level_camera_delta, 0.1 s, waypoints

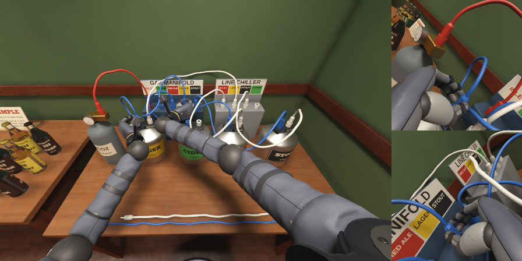R -62 413 670, -16 22 96, 98 -8 18, 9, tips 23 39 122, 25 64 127, 7 61 125, -10 43 56, -22 42 51. L -277 424 541, 13 24 96, 98 10 -16, 9, tips 22 -37 123, 24 -63 126, 6 -59 125, -10 -43 56, -22 -42 51. Base. Camera 683, 0 68 74, 100 0 0

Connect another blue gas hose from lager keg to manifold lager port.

R499503501499499500491t499512494i499491497m499493497r500500500l501499501 L499501501501500500491t503456471i495528487m499525485r500500500l500500500 B500500500
